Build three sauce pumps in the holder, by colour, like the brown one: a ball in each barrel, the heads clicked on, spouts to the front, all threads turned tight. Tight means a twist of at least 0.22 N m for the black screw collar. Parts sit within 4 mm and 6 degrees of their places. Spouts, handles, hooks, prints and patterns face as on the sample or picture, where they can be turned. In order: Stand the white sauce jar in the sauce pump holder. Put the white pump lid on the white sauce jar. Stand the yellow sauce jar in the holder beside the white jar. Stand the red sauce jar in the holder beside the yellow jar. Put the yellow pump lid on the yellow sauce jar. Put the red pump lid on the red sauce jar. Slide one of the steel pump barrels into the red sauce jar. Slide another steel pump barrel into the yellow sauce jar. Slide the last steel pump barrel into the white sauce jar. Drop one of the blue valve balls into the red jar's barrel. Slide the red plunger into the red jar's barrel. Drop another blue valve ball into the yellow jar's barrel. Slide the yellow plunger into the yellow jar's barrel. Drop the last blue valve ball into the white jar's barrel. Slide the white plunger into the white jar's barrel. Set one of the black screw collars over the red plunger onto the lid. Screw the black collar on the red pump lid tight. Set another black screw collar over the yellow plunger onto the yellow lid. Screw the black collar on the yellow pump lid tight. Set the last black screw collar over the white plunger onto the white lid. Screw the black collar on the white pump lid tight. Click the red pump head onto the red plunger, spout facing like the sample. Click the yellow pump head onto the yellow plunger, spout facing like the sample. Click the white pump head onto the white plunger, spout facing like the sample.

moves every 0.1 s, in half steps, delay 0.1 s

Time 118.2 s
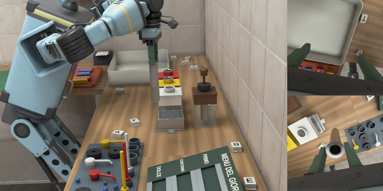C519 R508593613500600500479500402041e450562572 L490600802500600500497500400110e434576845

R542466588500484500500e557448561
R539464587500486500500e551452562
R538468583499486498500e549466563
R535480573499488498500e544478558
R524502547500490500500
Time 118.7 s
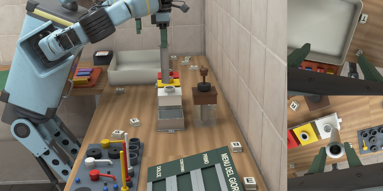C519 R519585637500600499493499400041e464552589 L490600803500600500497500400110e434576845

R510518522
R504518505502498499500
hold
hold
hold
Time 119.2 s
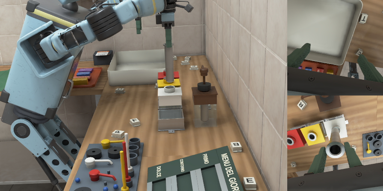C519 R521587642500600500497500400041e466553590 L490600802500600500497500400110e434576845

R496510499
R493522496
R495526495498500501500
R498524499
R498528501
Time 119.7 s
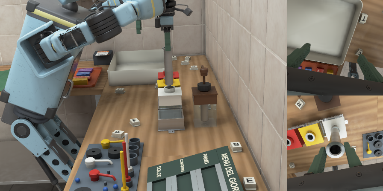C519 R520592641500600499497499400041e466555589 L490600802500600500497500400110e434576845

R500534500
R500544500
R500554500
R500558500498500501500e500520492
R499558498e500518494
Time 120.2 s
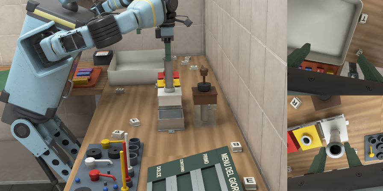C519 R520604641500600499497499400041e466561586 L490600803500600500497500400110e434576845

R500556500e502524493
R500560500e502524493
R502558499499500498500
R499558498
R500546500
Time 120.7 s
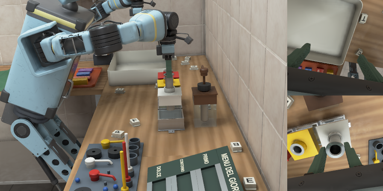C519 R520621641500600498497498400041e467567585 L490600802500600500497500400110e434576845

R500534500
R500526500
R500518500
R498510501
hold
